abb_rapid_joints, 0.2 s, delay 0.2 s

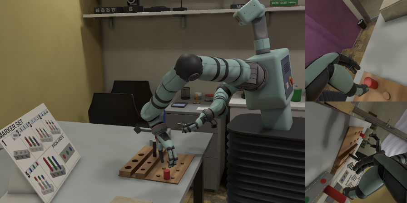R joints 61 25 -87 117 -7 -60 19, 389 130 96, 90 28 -34, -30 95 0, 44, tips 13 11 104, 20 67 105, 6 68 105. L joints 97 93 -125 109 -112 98 -24, 310 482 76, 0 0 -100, 93 -38 0, 37, tips 12 -15 104, 20 -64 105, 6 -64 105. Torso joints 196. Base. Camera -231 1541 610, 48 -85 -24, -88 -48 -3
T_ROB_R: MoveAbsJ [61.3,25.0,-87.4,116.8,-7.0,-59.5,18.7], vmax, fine, tool0;
T_ROB_R: g_MoveTo 44.0;
T_ROB_R: Set_thumb [12.7,10.9,104.1];
T_ROB_R: Set_index [19.5,67.3,105.2];
T_ROB_R: Set_middle [5.7,67.7,105.4];
T_ROB_L: MoveAbsJ [97.5,92.6,-125.1,108.9,-112.4,98.2,-24.3], vmax, fine, tool0;
T_ROB_L: g_MoveTo 37.0;
T_ROB_L: Set_thumb [12.4,-14.5,104.1];
T_ROB_L: Set_index [20.0,-64.4,105.4];
T_ROB_L: Set_middle [5.7,-63.9,104.9];
Set_torso [196.1];
Set_base [0.0,0.0,0.0];

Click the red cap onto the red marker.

T_ROB_R: MoveAbsJ [61.3,25.0,-87.4,116.7,-7.0,-59.5,18.7], vmax, fine, tool0;
T_ROB_R: g_MoveTo 44.2;
T_ROB_R: Set_thumb [12.7,10.8,104.1];
T_ROB_R: Set_index [19.5,67.3,105.1];
T_ROB_L: MoveAbsJ [95.5,91.3,-124.7,107.9,-111.6,96.2,-23.1], vmax, fine, tool0;
T_ROB_L: g_MoveTo 36.9;
T_ROB_L: Set_thumb [12.4,-14.3,104.3];
T_ROB_L: Set_index [20.0,-65.1,105.0];
Set_base [0.0,-0.1,0.0];
